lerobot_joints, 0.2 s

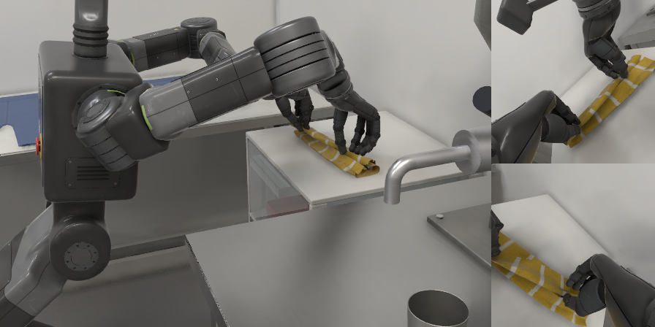R joints 131 34 -121 105 -98 57 -114, 548 -123 249, -9 -1 -100, 99 12 -9, 12, tips 15 30 124, 21 56 126, 4 58 125, -12 59 122, -28 59 109. L joints 102 27 -91 125 33 -91 88, 504 23 256, 37 1 -93, -92 14 -37, 0, tips 13 -40 125, 20 -51 126, 2 -48 126, -13 -47 122, -28 -49 109. Torso joints 188. Base. Camera -33 -1168 749, 29 87 -41, 94 -33 -3
{"right_j1.pos": 130.6, "right_j2.pos": 33.9, "right_j3.pos": -120.8, "right_j4.pos": 104.6, "right_j5.pos": -97.7, "right_j6.pos": 56.8, "right_j7.pos": -113.6, "right_grip.pos": 13, "right_thumb_x.pos": 15.2, "right_thumb_y.pos": 29.6, "right_thumb_z.pos": 124.2, "right_index_x.pos": 20.7, "right_index_y.pos": 56.3, "right_index_z.pos": 125.8, "right_middle_x.pos": 4.0, "right_middle_y.pos": 57.7, "right_middle_z.pos": 125.2, "right_ring_x.pos": -12.5, "right_ring_y.pos": 58.6, "right_ring_z.pos": 121.8, "right_little_x.pos": -27.8, "right_little_y.pos": 58.6, "right_little_z.pos": 109.5, "left_j1.pos": 101.6, "left_j2.pos": 27.0, "left_j3.pos": -91.3, "left_j4.pos": 124.5, "left_j5.pos": 33.3, "left_j6.pos": -91.1, "left_j7.pos": 88.2, "left_grip.pos": 0, "left_thumb_x.pos": 13.4, "left_thumb_y.pos": -39.7, "left_thumb_z.pos": 125.4, "left_index_x.pos": 19.9, "left_index_y.pos": -51.2, "left_index_z.pos": 125.8, "left_middle_x.pos": 2.4, "left_middle_y.pos": -48.1, "left_middle_z.pos": 125.9, "left_ring_x.pos": -13.0, "left_ring_y.pos": -47.4, "left_ring_z.pos": 121.7, "left_little_x.pos": -28.0, "left_little_y.pos": -49.2, "left_little_z.pos": 109.0, "t1.pos": 187.9, "forward.pos": 0.0, "left.pos": 0.0, "turn_left.pos": 0.0}

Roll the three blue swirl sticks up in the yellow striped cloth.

{"right_j1.pos": 130.6, "right_j2.pos": 34.2, "right_j3.pos": -120.7, "right_j4.pos": 104.8, "right_j5.pos": -97.1, "right_j6.pos": 57.1, "right_j7.pos": -114.0, "right_grip.pos": 3, "right_thumb_x.pos": 15.2, "right_thumb_y.pos": 34.6, "right_thumb_z.pos": 124.2, "right_index_x.pos": 20.7, "right_index_y.pos": 49.8, "right_index_z.pos": 125.3, "right_middle_x.pos": 4.0, "right_middle_y.pos": 52.7, "right_middle_z.pos": 125.2, "right_ring_x.pos": -12.5, "right_ring_y.pos": 53.6, "right_ring_z.pos": 121.8, "right_little_x.pos": -27.7, "right_little_y.pos": 52.7, "right_little_z.pos": 109.5, "left_j1.pos": 101.6, "left_j2.pos": 27.0, "left_j3.pos": -91.3, "left_j4.pos": 124.5, "left_j5.pos": 33.3, "left_j6.pos": -91.1, "left_j7.pos": 88.2, "left_grip.pos": 0, "left_thumb_x.pos": 18.3, "left_thumb_y.pos": -72.1, "left_thumb_z.pos": 110.0, "left_index_x.pos": 19.4, "left_index_y.pos": -32.8, "left_index_z.pos": 118.1, "left_middle_x.pos": 4.5, "left_middle_y.pos": -39.3, "left_middle_z.pos": 121.5, "left_ring_x.pos": -13.0, "left_ring_y.pos": -47.3, "left_ring_z.pos": 121.7, "left_little_x.pos": -27.9, "left_little_y.pos": -50.0, "left_little_z.pos": 109.0, "t1.pos": 187.9, "forward.pos": 0.0, "left.pos": 0.0, "turn_left.pos": 0.0}
